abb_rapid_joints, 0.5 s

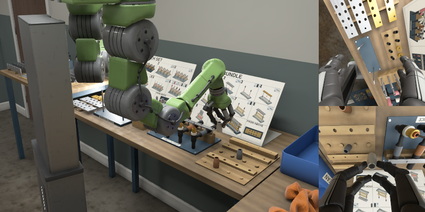R joints -19 -6 49 74 139 119 52, 552 -35 992, 33 10 -94, -29 96 0, 17, tips 18 -16 147, 18 17 147, -18 8 145, -18 -8 144. L joints 61 -4 79 43 109 161 -137, 302 588 1069, 0 0 -100, 100 -9 0, 126, tips 18 74 147, 18 -74 147, -18 -74 147, -18 74 147. Torso joints 804. Base. Camera -263 -995 1529, 44 82 -35, 88 -48 0
T_ROB_R: MoveAbsJ [-19.2,-6.4,48.9,74.5,139.1,119.1,51.7], vmax, fine, tool0;
T_ROB_R: g_MoveTo 17.0;
T_ROB_R: Set_thumb [18.0,-15.9,146.7];
T_ROB_R: Set_index [18.4,17.1,146.7];
T_ROB_R: Set_middle [-18.4,7.7,144.6];
T_ROB_R: Set_ring [-18.4,-8.1,144.5];
T_ROB_L: MoveAbsJ [60.6,-4.3,79.1,42.5,108.8,160.7,-136.9], vmax, fine, tool0;
T_ROB_L: g_MoveTo 126.1;
T_ROB_L: Set_thumb [18.4,74.0,146.6];
T_ROB_L: Set_index [18.4,-74.1,146.5];
T_ROB_L: Set_middle [-18.4,-74.1,146.5];
T_ROB_L: Set_ring [-18.4,74.1,146.5];
Set_torso [803.7];
Set_base [0.0,0.0,0.0];

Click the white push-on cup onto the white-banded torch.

T_ROB_R: MoveAbsJ [-34.4,-6.8,54.7,75.3,126.7,130.5,57.9], vmax, fine, tool0;
T_ROB_R: g_MoveTo 1.9;
T_ROB_R: Set_thumb [18.0,-10.0,144.8];
T_ROB_R: Set_index [18.4,9.1,143.8];
T_ROB_R: Set_middle [-18.4,6.3,143.7];
T_ROB_R: Set_ring [-18.4,-6.7,143.6];
Set_base [0.1,0.0,0.0];
